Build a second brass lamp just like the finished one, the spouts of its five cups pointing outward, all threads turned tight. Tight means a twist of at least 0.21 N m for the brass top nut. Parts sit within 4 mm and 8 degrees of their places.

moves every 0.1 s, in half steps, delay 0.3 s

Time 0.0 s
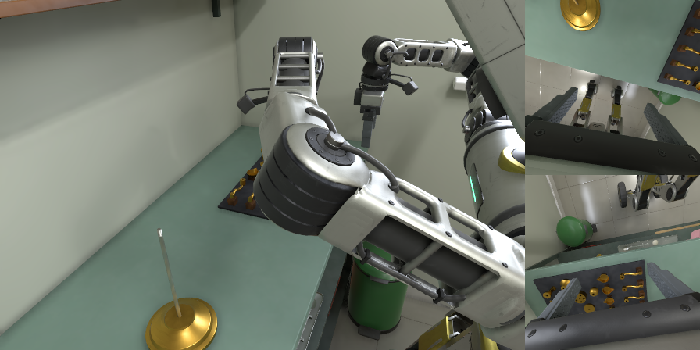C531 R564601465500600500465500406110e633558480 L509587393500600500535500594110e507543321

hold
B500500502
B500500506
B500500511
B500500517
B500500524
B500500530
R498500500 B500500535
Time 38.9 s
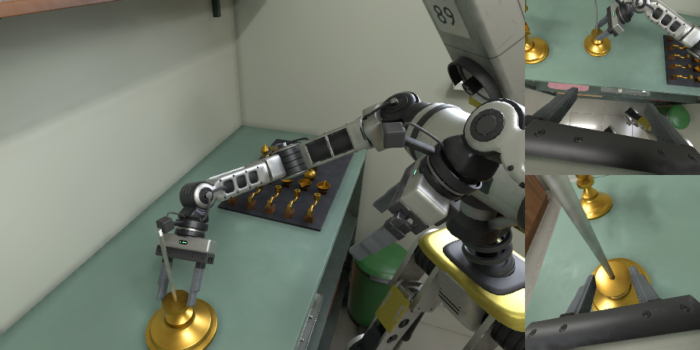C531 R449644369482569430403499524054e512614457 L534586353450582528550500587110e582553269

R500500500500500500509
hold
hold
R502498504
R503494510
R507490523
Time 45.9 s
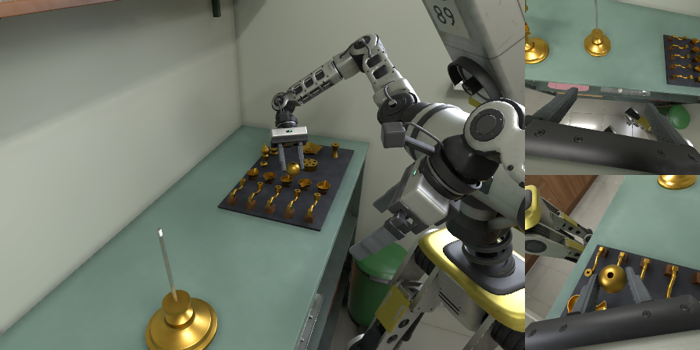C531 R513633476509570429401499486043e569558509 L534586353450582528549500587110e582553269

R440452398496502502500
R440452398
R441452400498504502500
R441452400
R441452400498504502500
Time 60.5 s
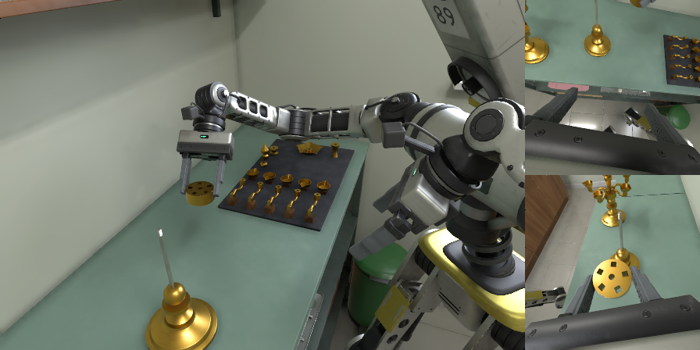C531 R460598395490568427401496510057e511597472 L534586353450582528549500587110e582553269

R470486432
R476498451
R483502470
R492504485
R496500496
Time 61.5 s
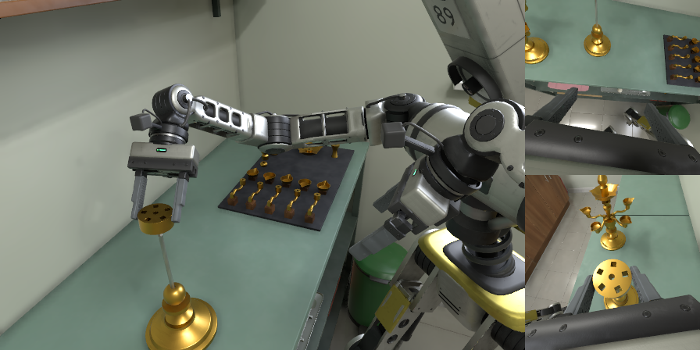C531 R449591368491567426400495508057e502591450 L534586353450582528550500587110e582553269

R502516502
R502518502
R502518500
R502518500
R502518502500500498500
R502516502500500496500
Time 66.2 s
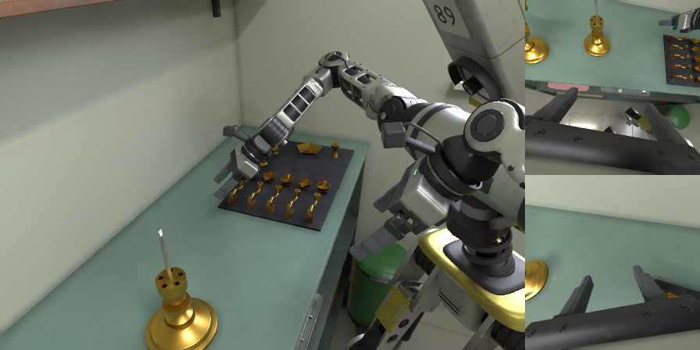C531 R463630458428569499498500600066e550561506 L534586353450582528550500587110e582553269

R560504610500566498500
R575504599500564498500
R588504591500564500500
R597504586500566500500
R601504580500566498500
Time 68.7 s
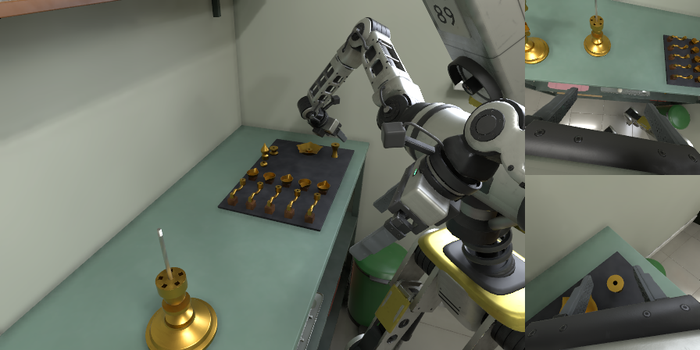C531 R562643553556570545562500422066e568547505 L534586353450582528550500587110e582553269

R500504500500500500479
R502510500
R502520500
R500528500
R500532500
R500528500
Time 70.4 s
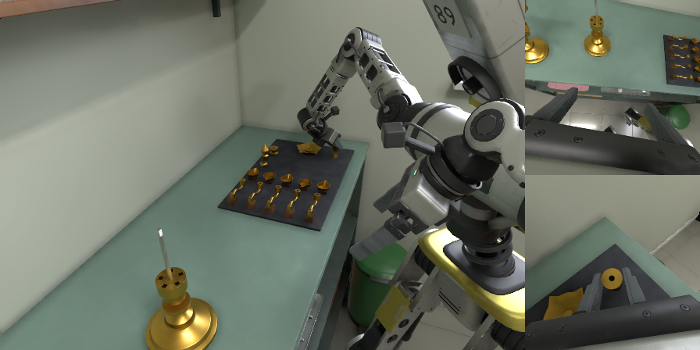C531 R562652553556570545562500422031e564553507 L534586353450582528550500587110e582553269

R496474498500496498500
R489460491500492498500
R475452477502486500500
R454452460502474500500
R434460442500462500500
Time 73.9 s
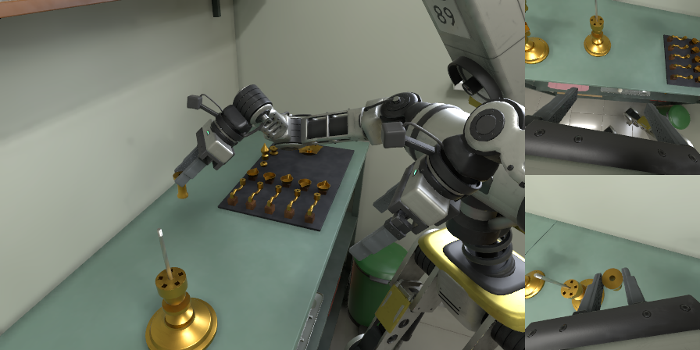C531 R450592402428566478470499595031e510599469 L534586353450582528549500587110e582553269

R498468401498470502500
R491484420498480502500
R488498444500490502500
R488504466500496500500
R492506483
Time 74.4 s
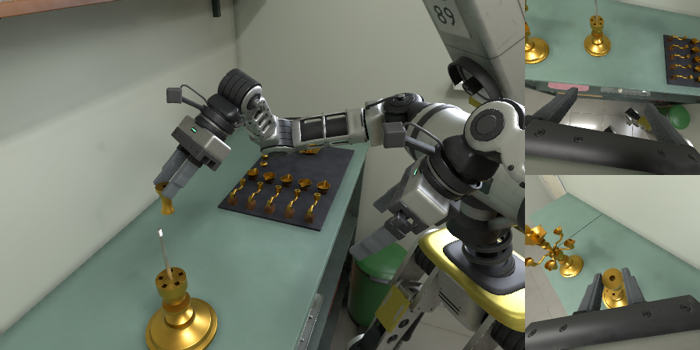C531 R451582374437565457443499582031e502593450 L534586353450582528549500587110e582553269

R495502493
hold
hold
hold
R502504500
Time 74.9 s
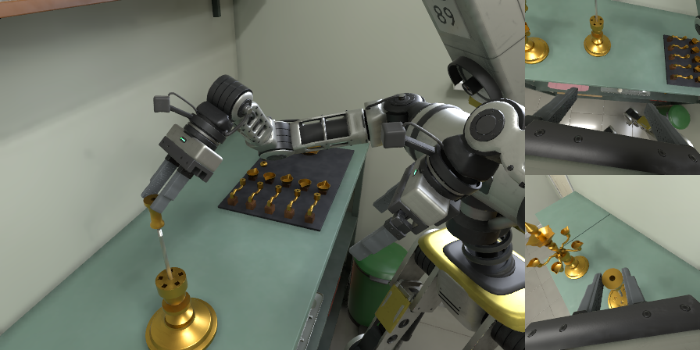C531 R448583369438565456441499581031e502593446 L534586353450582528550500587110e582553269

R504510502
R504516502500500502500
R502518502
R500520500
R502522500
R502520500500500498500
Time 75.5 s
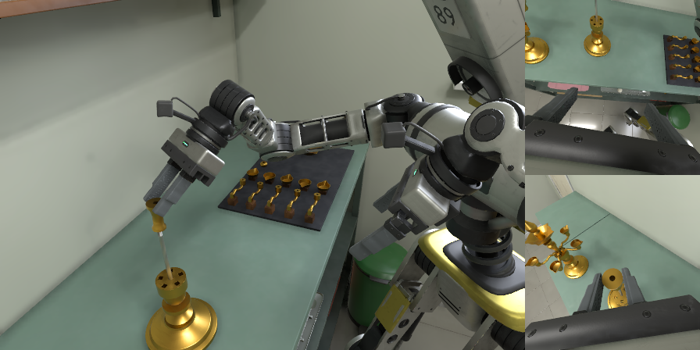C531 R449586370437564456441498581031e502595448 L534586353450582528550500587110e582553269

R502518500502500496500
R500514500
hold
hold
R502508498
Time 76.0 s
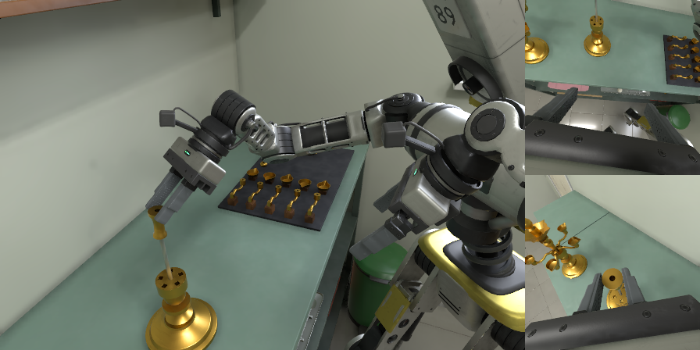C531 R449589370437564456441498581031e503597448 L534586353450582528550500587110e582553269

R504504496
R504504498
R502506500
R502506502
R500506504
R498506502503500494500
R496506500503500492500
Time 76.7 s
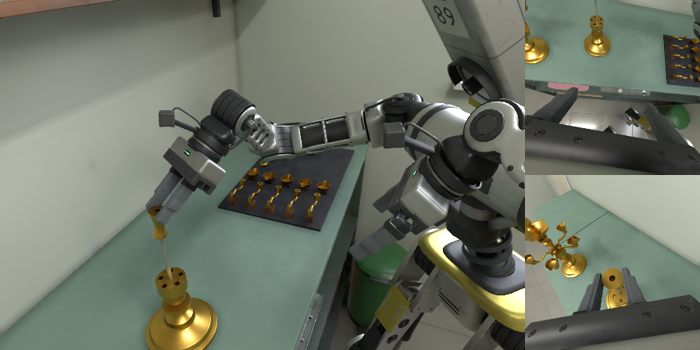C531 R449589370438565456441498581031e503597448 L534586353450582528550500587110e582553269

R496506496503500494500
R499506494
R500510496
R500512500
R500514500
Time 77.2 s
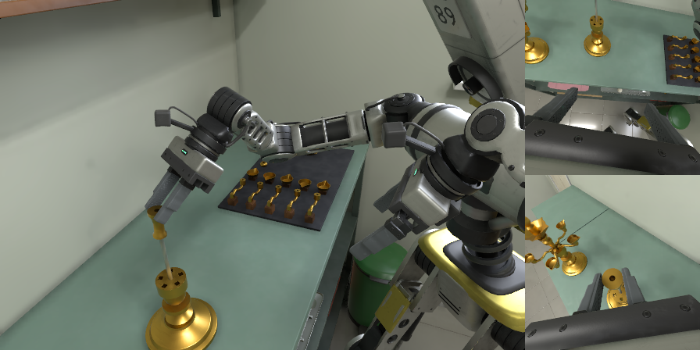C531 R449589369440567457441499581031e502596447 L534586353450582528550500587110e582553269

R500514500
hold
hold
R500508500502500498500
R500504500
R500492500500500500500
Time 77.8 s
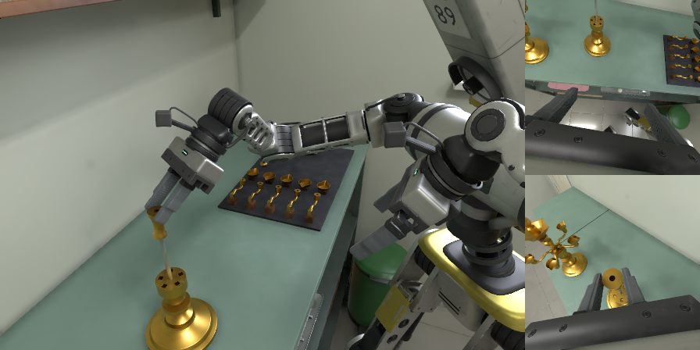C531 R449589369439566456441499581031e503596447 L534586353450582528550500587110e582553269

R500482500498500502500
R502472500
R502470500
R500478500500500502500
R500488500
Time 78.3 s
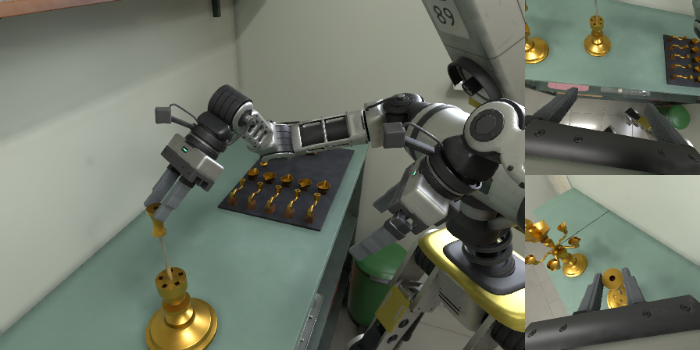C531 R449586369438566456441499581031e502595447 L534586353450582528550500587110e582553269

R500494500
hold
hold
R502504500
R502510500
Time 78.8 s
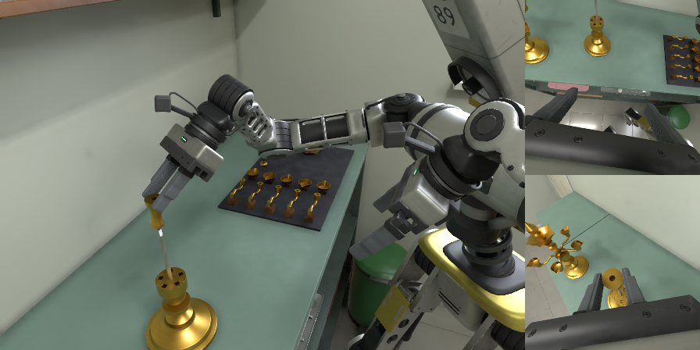C531 R449583369438565456441498581031e502593446 L534586353450582528550500587110e582553269

R500516500
R500520502500500498500
R502522502
R502520502
R502520500
R500518500502500498500
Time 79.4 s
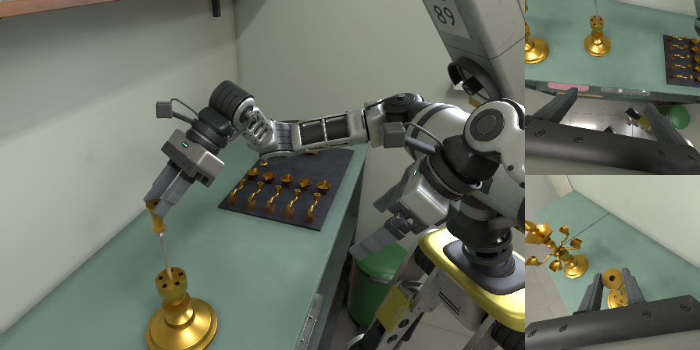C531 R449587370439566456441499581031e502595448 L534586353450582528550500587110e582553269

hold
hold
R502508500
hold
hold
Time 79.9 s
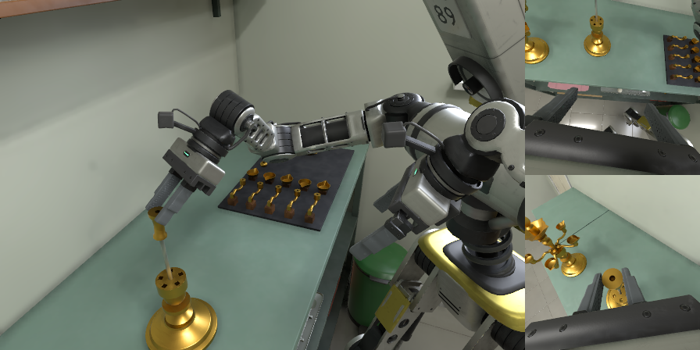C531 R449590370438566457441498581031e503597448 L534586353450582528550500587110e582553269

R500512500503500494500
R498520498503500492500
R498540498505500491500
R498556498505500493500
R498574500
R500582500500500498500
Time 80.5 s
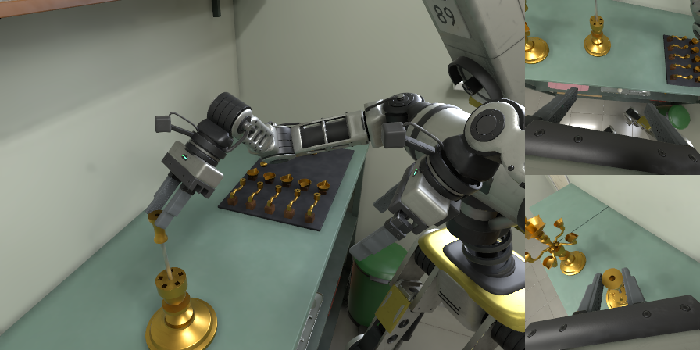C531 R449593369440568458441499581031e503597448 L534586353450582528550500587110e582553269

R500576500e519544512
R500560500
R502538500
R502518500
hold
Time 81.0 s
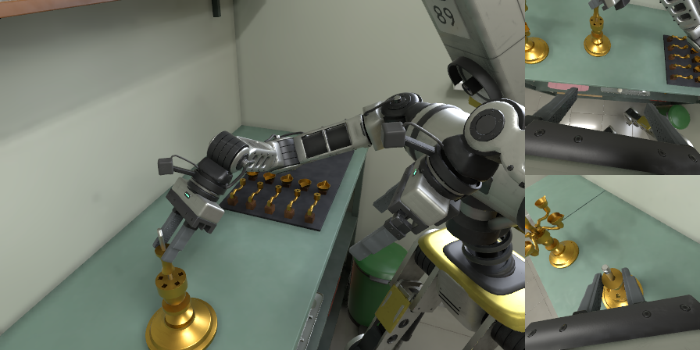C531 R448613369442571459441499581031e506605450 L534586353450582528550500587110e582553269

R500500500
hold
hold
R500500500500500500517
hold
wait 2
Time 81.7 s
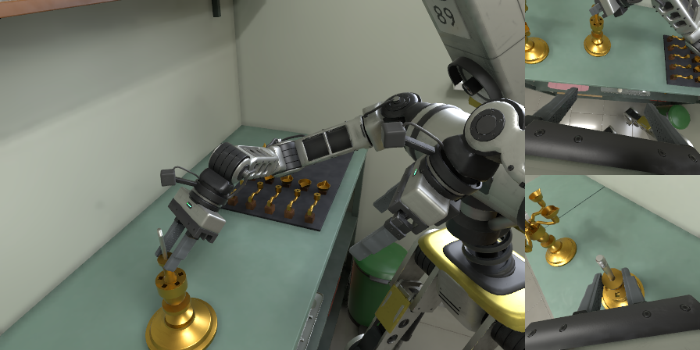C531 R448616369442571459441499581039e508608451 L534586353450582528550500587110e582553269

R504500502
R507496507
R516492518
R524490533502500498500
R532492554503502494500
R535498577505506491500
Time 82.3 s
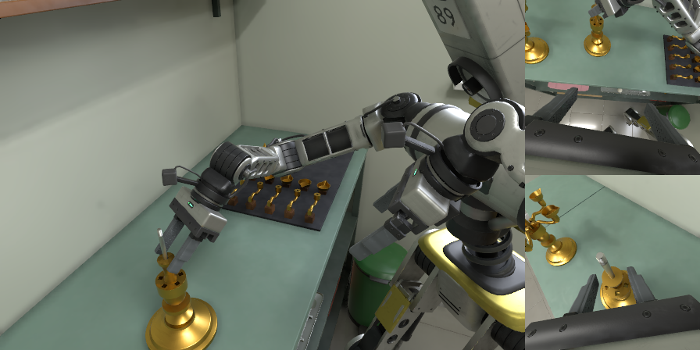C531 R449616370442570459441499581048e508608452 L534586353450582528550500587110e582553269

R535508595507506489500
R533516611508508487500
R532520619510508485500
R532522621510508485500
R534522623510510485500
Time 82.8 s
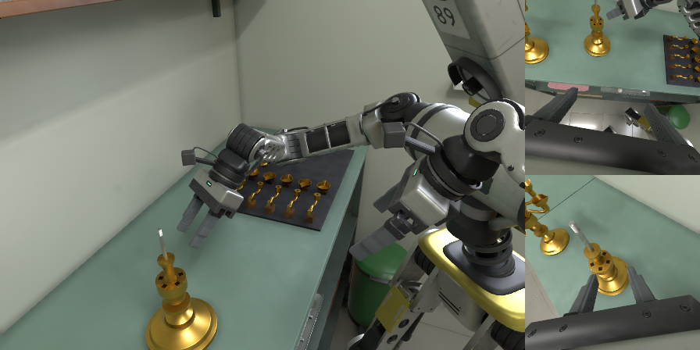C531 R458615389446576464444500583048e514607471 L534586353450582528550500587110e582553269

R534522623510510485500
R532520621508510483500
R532520621508510483500
R534520621508508485500
R534520621508508485500
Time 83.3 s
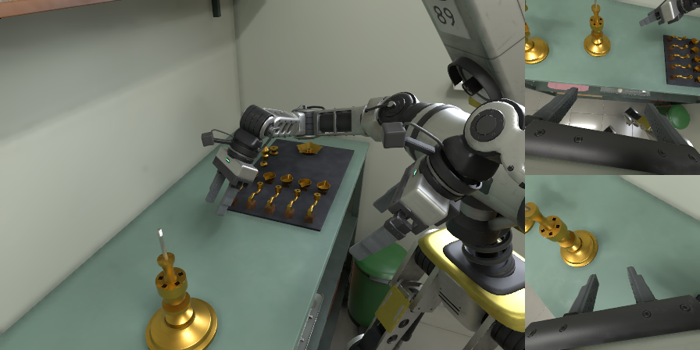C531 R466620419453584474451499587048e527600491 L534586353450582528550500587110e582553269

R534518621508508485500
R532518621508510485500e570376506
R530518620505510491500
R530518620500508498500
R530518620498510504500
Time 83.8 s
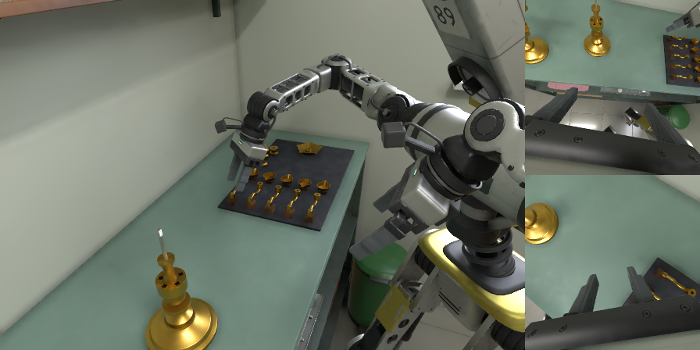C531 R476627455465592485459500591048e553560507 L534586353450582528550500587110e582553269

R528518618497510510500
R526520618496508514500
R526520618496508516500
R526518618496508516500
R526518618496508516500
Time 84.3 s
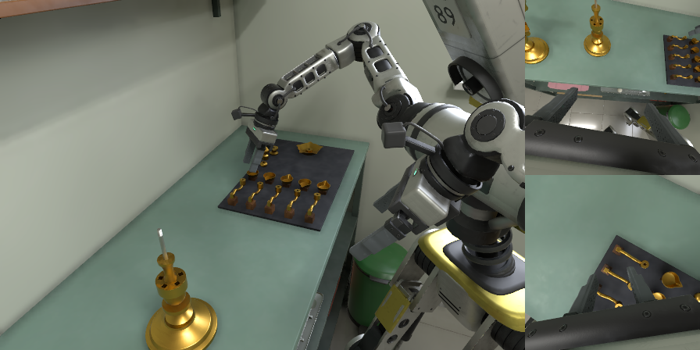C531 R484631484463592487466500594048e567549506 L534586353450582528550500587110e582553269

R526520618496510516500
R527520616496510518500
R527520616498508518500e539572511
R526518618498508516500
R527518616498508516500
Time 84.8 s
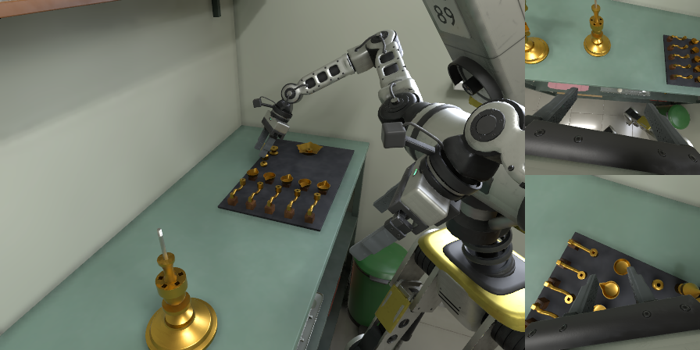C531 R491636519447583486476500597048e584560509 L534586353450582528550500587110e582553269

R527520614498508516500
R524524604498508516500
R518532585499508512500
R513538560499506508500
R508538535
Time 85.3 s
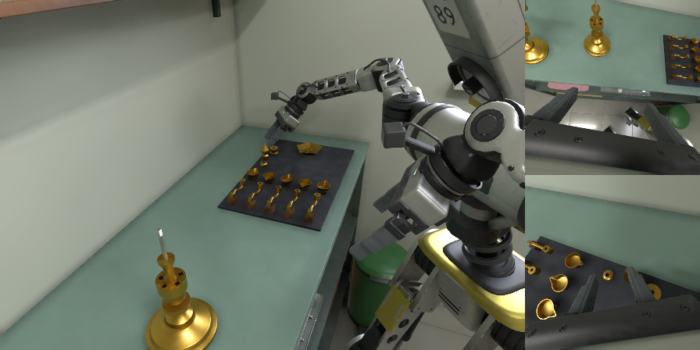C531 R499642550433573488483500599048e586579511 L534586353450582528550500587110e582553269

R504532517502502502500
R501522506
R500512502
hold
hold
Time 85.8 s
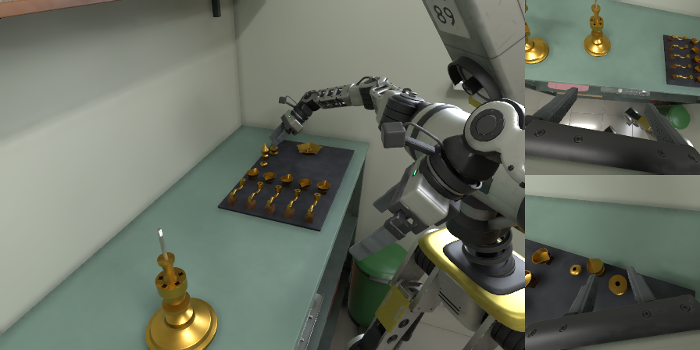C531 R501651561429569490486500599048e579589511 L534586353450582528550500587110e582553269

hold
R502504502
R504510502
R504520502
R502528502
R502532500
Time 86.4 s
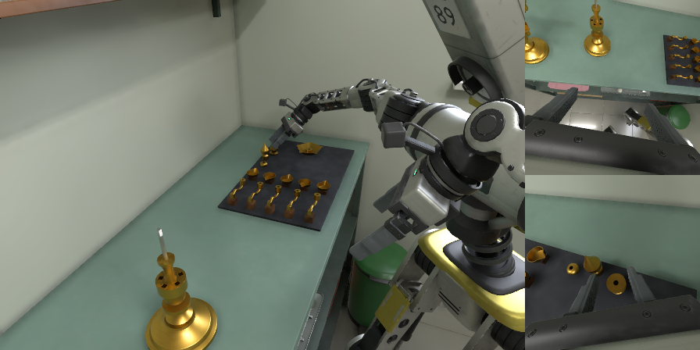C531 R501652562429569490486500599048e579589511 L534586353450582528550500587110e582553269

R502530500
R502520500
R500510500
R500506500
hold
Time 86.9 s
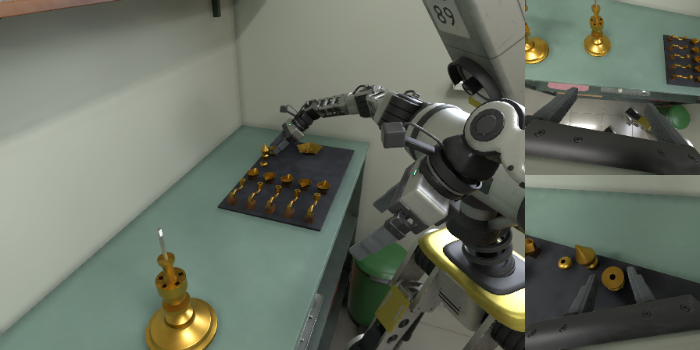C531 R502660562429569490486500599048e576595510 L534586353450582528550500587110e582553269

hold
hold
R500498500500500500460
R500500500500500500460
R500500500500500500466
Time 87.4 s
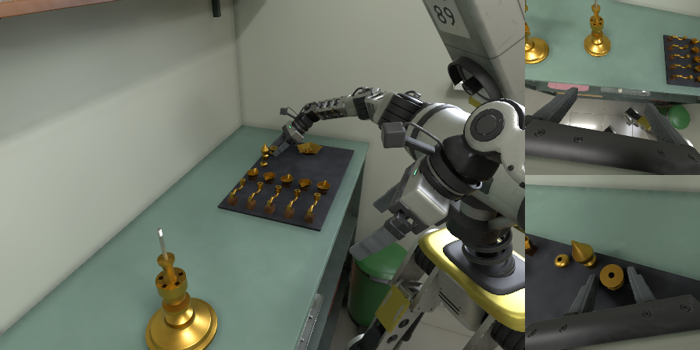C531 R502661562429569490486500599048e575595510 L534586353450582528550500587110e582553269

hold
R500496500
R500490500
R498474498
R495456493500498500500
R488438484500494500500
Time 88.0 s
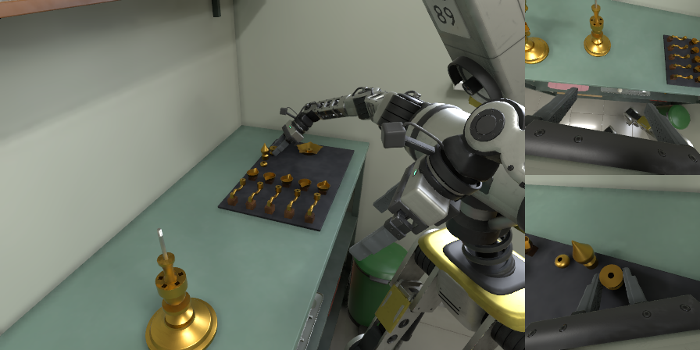C531 R502660562429569490486500599033e576595510 L534586353450582528550500587110e582553269

R479422473500490502500
R468410460500488502500
R460406449500484502500
R454404444500482502500e504462502
R452404442500482502500
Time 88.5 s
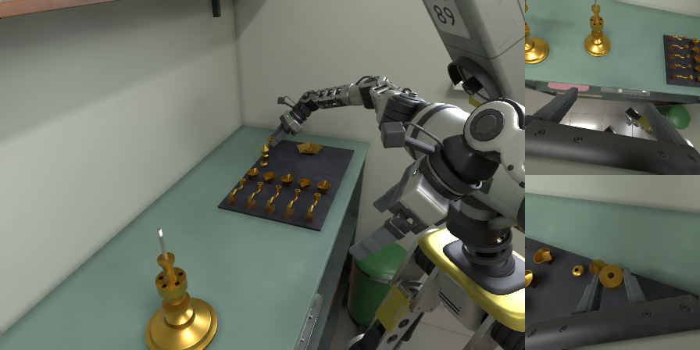C531 R498645558429569487481499598033e581582512 L534586353450582528550500587110e582553269

R452404442500482504500
R453404440500480504500
R453406440500480502500
R453410438498482502500
R456422430498484502500
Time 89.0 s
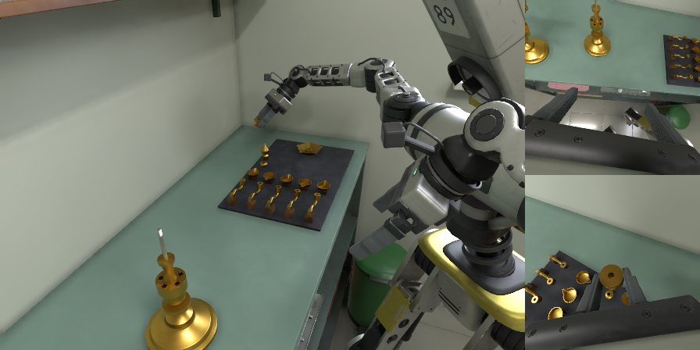C531 R486619542431568476466499594033e580572512 L534586353450582528549500587110e582553269

R457438420500484502500
R460456409500484504500
R464476397500486502500
R467490389500488502500
R467496385500488502500e486504500
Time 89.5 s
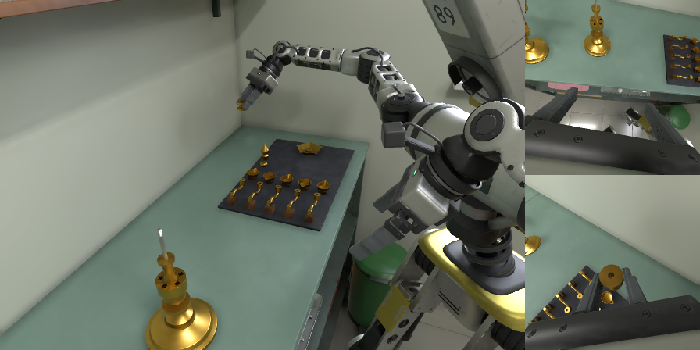C531 R474598523435568465451498587033e574567511 L534586353450582528549500587110e582553269

R469498384498488502500
R467498383498486502500
R467500383500486502500
R467500383500488502500
R469500384500488502500
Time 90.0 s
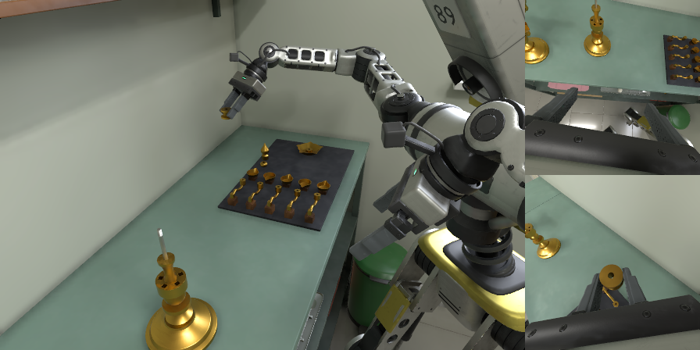C531 R465596493439567457441498581033e569567511 L534586353450582528550500587110e582553269

R469498384500488502500
R469498384498488502500
R469500384498488500500
R469500386500488500500
R467500385500488502500
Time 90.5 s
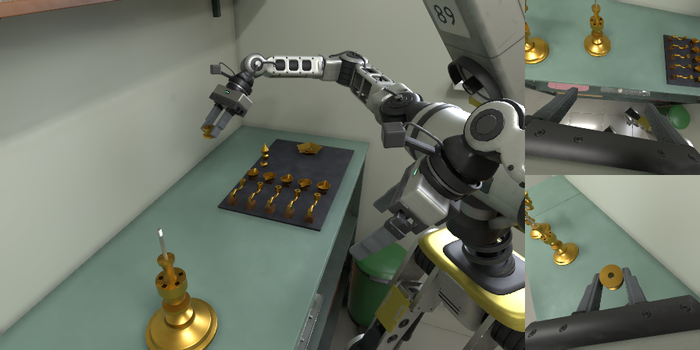C531 R456596461444566450432497573033e553571509 L534586353450582528549500587110e582553269

R469496384500488502500
R473494384498488502500e418532446
R482492383498490502500e428518445
R492490384500492502500
R502486383500494502500
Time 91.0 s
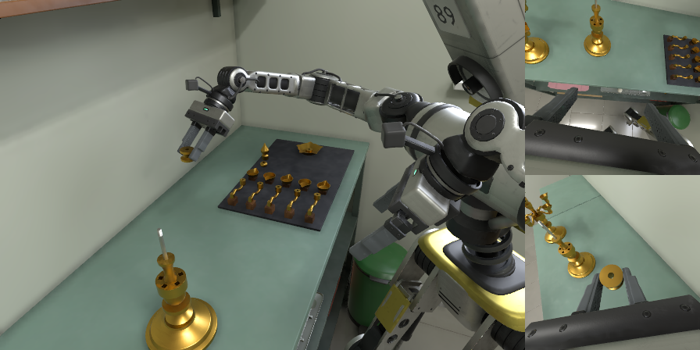C531 R448596432449566444425497566033e534581501 L534586353450582528549500587110e582553269

R512482385500496500500
R518480385500496500500
R517480387500496502500
R512486395
R507494406498498500500
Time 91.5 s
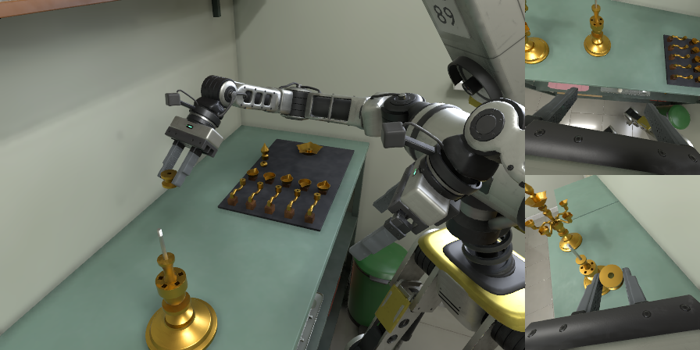C531 R447593397453565441420497560033e513584480 L534586353450582528549500587110e582553269

R501500424
R496508445
R496508465
R496506483
R499502494
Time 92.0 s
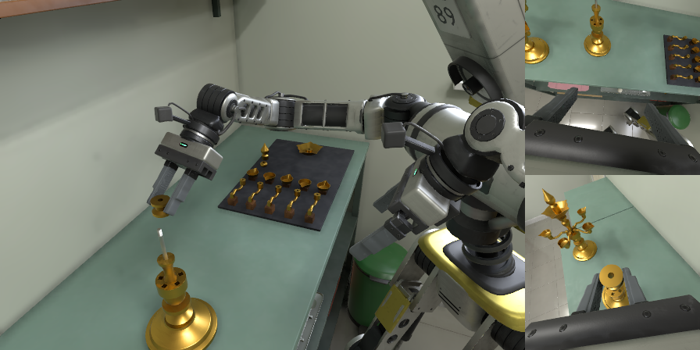C531 R449591372454565439419497558033e505584464 L534586353450582528549500587110e582553269

hold
hold
R502504500
R504510502502500500500
R502516502
R500520502
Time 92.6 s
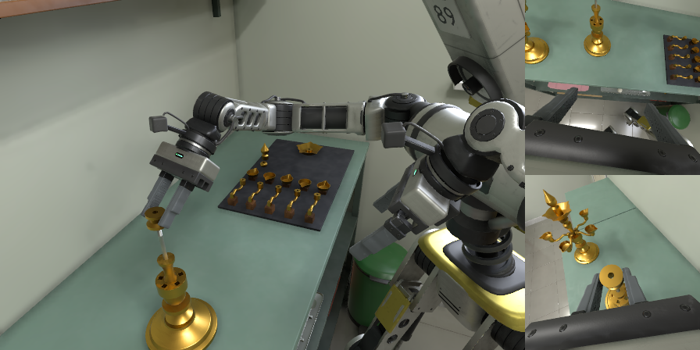C531 R449592369454565439419497558033e504585462 L534586353450582528550500587110e582553269

R502522502
R504520502
R502518500
R502518500502500498500
R502512500
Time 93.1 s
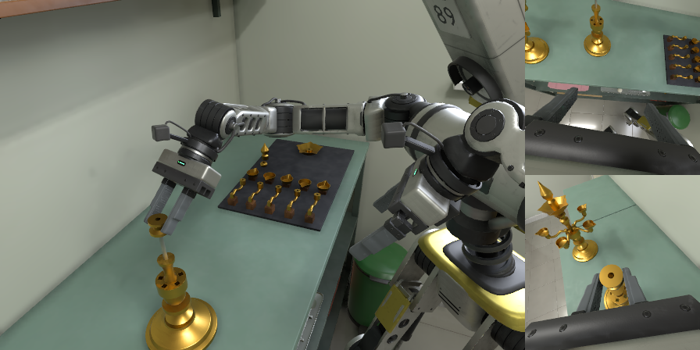C531 R449597369454565440419496558033e505587463 L534586353450582528550500587110e582553269

hold
hold
hold
R502510500503500494500
R502522500503500492500
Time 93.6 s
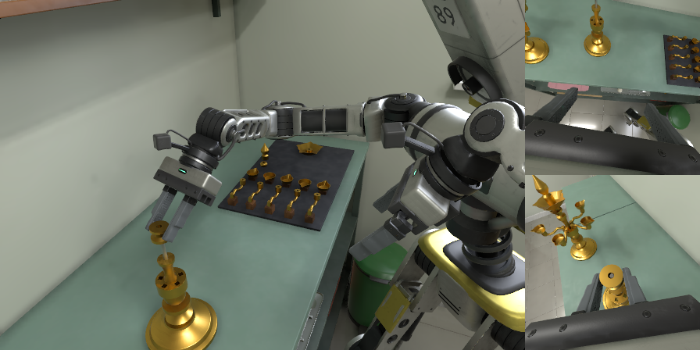C531 R449600369454565440419496558033e505588463 L534586353450582528550500587110e582553269

R502542500503498492500
R500556500503498494500
R500548500502500496500
R500526500
R502510500
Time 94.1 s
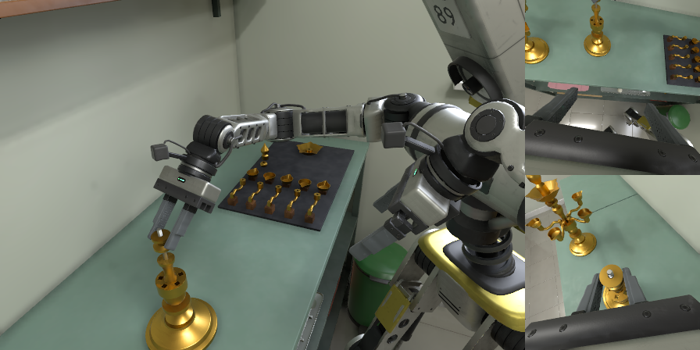C531 R449607369457569441418499558033e505589462 L534586353450582528550500587110e582553269

hold
R500500500
hold
R500502500500500500510
R500502500500500500509
hold
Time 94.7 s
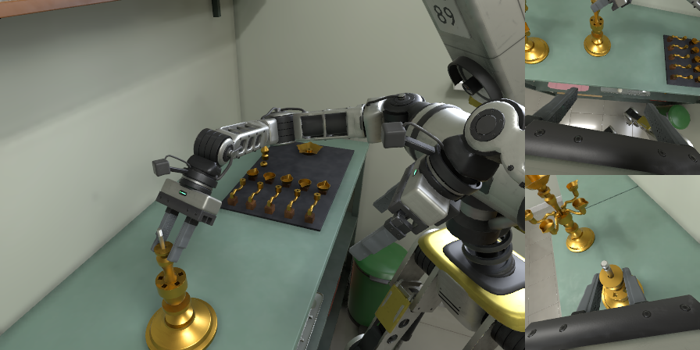C531 R449612369458570442419499558033e505592462 L534586353450582528550500587110e582553269

hold
R500498502
R503496506
R509492513
R515492528500504500500
R519492545500510500500
R522496569500522500500e525488557
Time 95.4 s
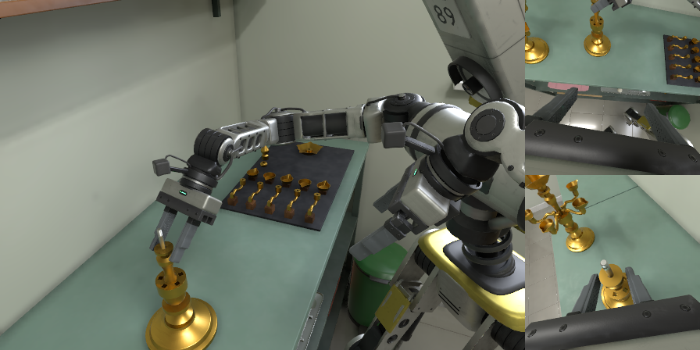C531 R449612369458570442419499558042e506592463 L534586353450582528550500587110e582553269

R524504587500532500500e538488573
R524514606500540500500
R521522615500546498500
R522526621500550498500
R522528621500552500500
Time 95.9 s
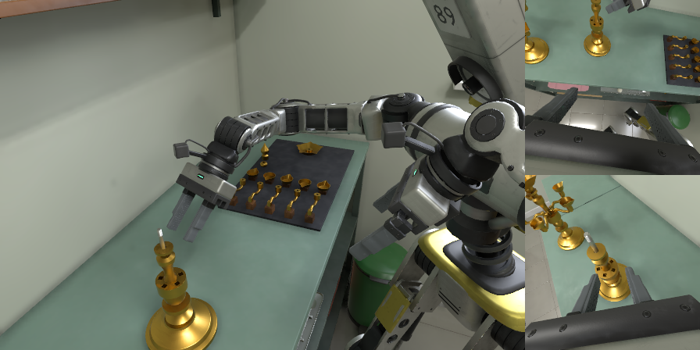C531 R455611387447569451431499573042e515590481 L534586353450582528550500587110e582553269

R522526623500552500500
R524526624500550498500
R526526624500550498500
R526526624502552500500
R526526624502552500500
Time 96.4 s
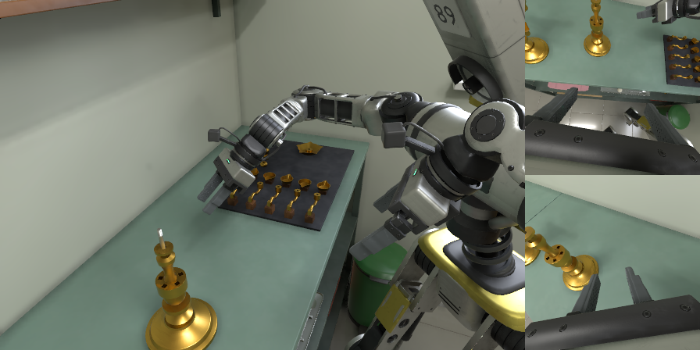C531 R460617417432569476467500594042e528587495 L534586353450582528550500587110e582553269

R528526622500552500500
R528526622500552500500
R530526624500552498500
R530526624500550498500e543474513
R532526623500550500500
